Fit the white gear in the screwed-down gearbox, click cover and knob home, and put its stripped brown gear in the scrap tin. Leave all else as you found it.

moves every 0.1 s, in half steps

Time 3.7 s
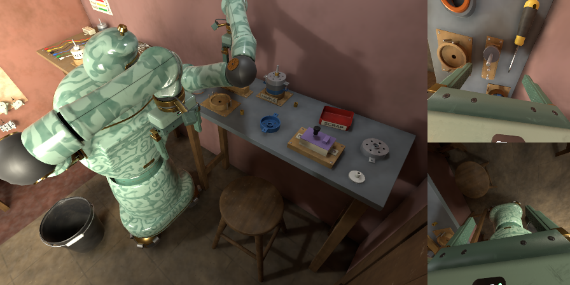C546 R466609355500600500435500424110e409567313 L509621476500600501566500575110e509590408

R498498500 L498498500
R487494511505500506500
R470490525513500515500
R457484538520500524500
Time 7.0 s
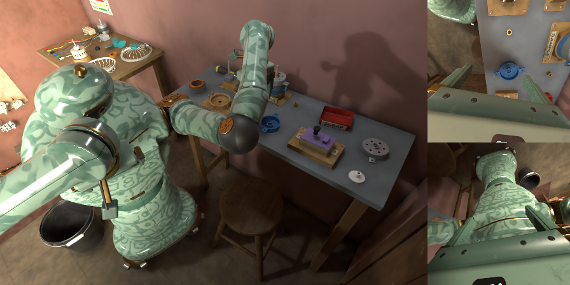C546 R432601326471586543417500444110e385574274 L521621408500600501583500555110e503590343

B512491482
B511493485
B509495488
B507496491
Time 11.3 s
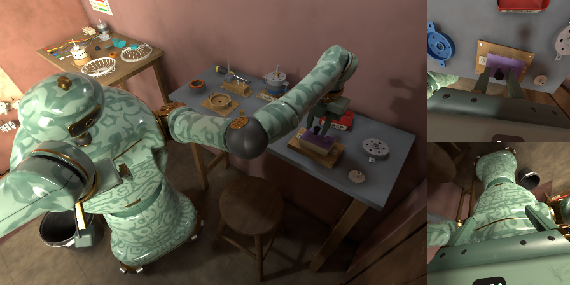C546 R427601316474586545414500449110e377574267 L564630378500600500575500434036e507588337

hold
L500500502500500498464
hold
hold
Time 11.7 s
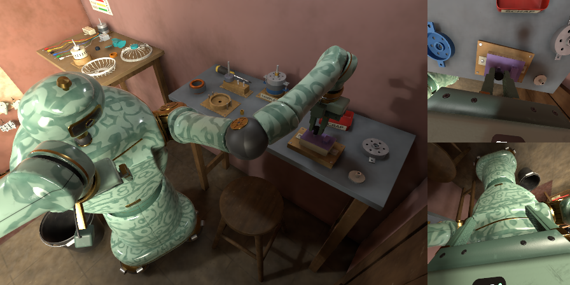C546 R427601316474586545414500449110e377574267 L564630378500600500575500434018e507588337

hold
L498498500
L498492500
L500486502
L500482502
L498482502
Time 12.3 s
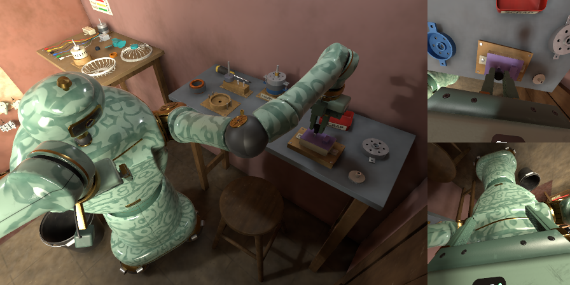C546 R427601316474586545414500449110e377574267 L564628378500600500575500434018e507587337

L498488502
hold
hold
hold
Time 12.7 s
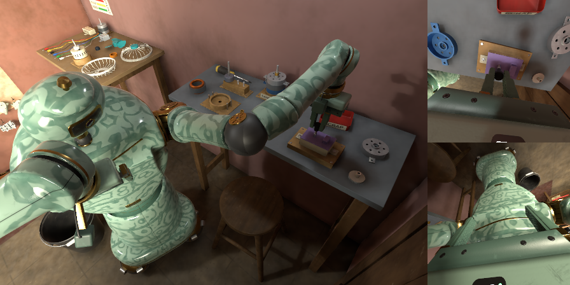C546 R427601316474586545414500449110e377574266 L564627378500600500575500434018e506586338

L498486500
L490478503
L469496509
L445522517
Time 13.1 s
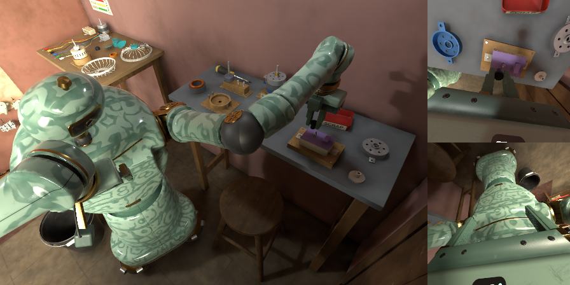C546 R427601316474586545414500449110e377574267 L560626379501600500575499434018e505584337

L428544522500500502500
L418556525
L418562525
L428562520
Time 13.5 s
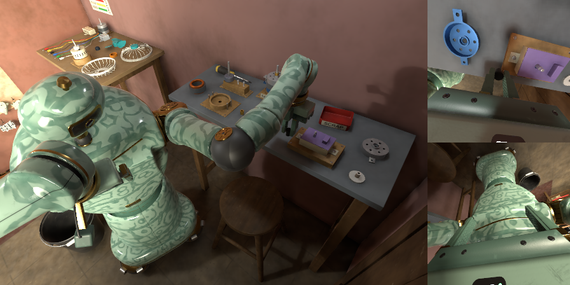C546 R427601316474586545414500449110e377574267 L543638385501600500575499434018e499588330

L449554515
L471542509
L488526505
L496516502500500500516
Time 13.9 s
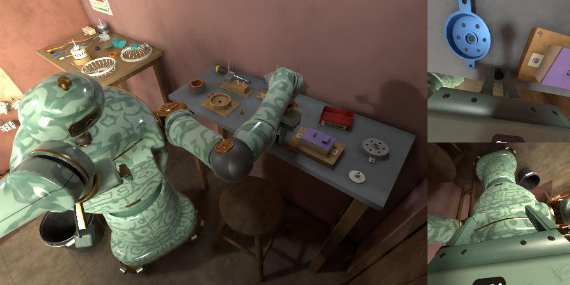C546 R427601316474586545414500449110e377574267 L538646386500600500575500434018e498594327

hold
hold
hold
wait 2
L498474502
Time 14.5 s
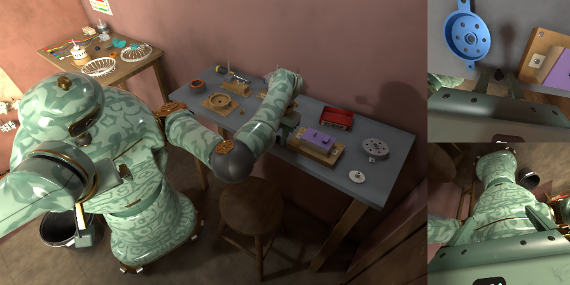C546 R427601316474586545414500449110e377574266 L538646386500600500575500434034e498594327

L502450500500500500496
L516442495
L535448487
L558454477
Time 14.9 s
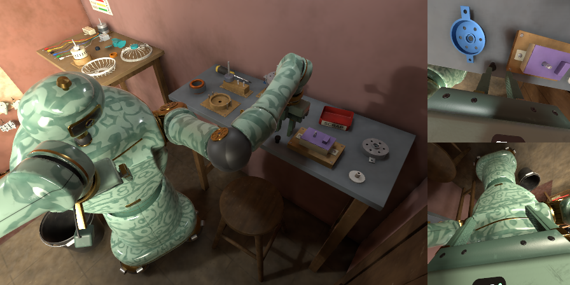C546 R427601316474586545414500449110e377574266 L543634384500600500575500434030e497587329

L574458471
L581464467
L585472466
L580482469
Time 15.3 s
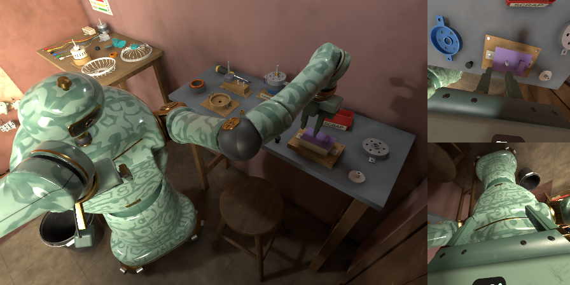C546 R427601316474586545414500449110e377574266 L561627377499600500575501434030e503586335

L570492472
L550502477
L533512487
L518526494
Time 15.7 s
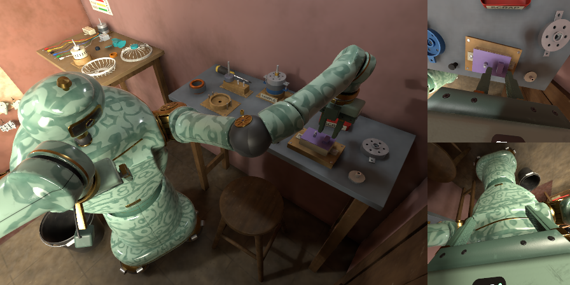C546 R427601316474586545414500449110e377574266 L571629372499600500575501434030e509589339

L506536499
L500530500
L498516500
hold
